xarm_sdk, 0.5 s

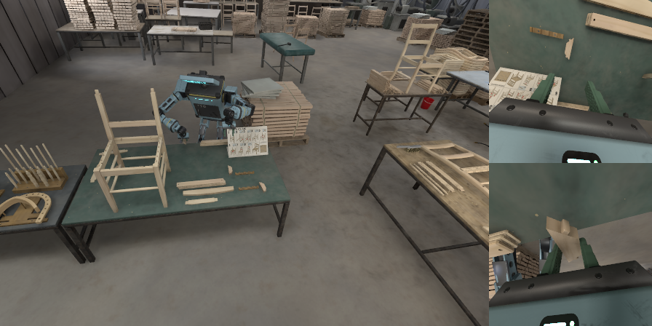R 314 -192 672, -47 -15 -87, 30 -95 0, 34. L 587 348 993, 0 0 -100, 31 -95 0, 59. Base. Camera 2284 732 2130, -76 -11 -64, -17 98 4
right.set_servo_cartesian([314.2, -192.0, 672.1, -179.8, 29.8, 17.6])
right.set_gripper_position(264)
left.set_servo_cartesian([587.3, 348.2, 993.3, -179.9, 0.2, 18.3])
left.set_gripper_position(458)
base.move(0.0, 0.0, 0.0)

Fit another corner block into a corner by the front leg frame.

right.set_servo_cartesian([313.9, -192.6, 672.2, -179.8, 29.7, 17.7])
right.set_gripper_position(0)
left.set_servo_cartesian([586.7, 347.4, 993.9, -179.9, 0.1, 18.3])
base.move(7.8, 16.3, -3.2)
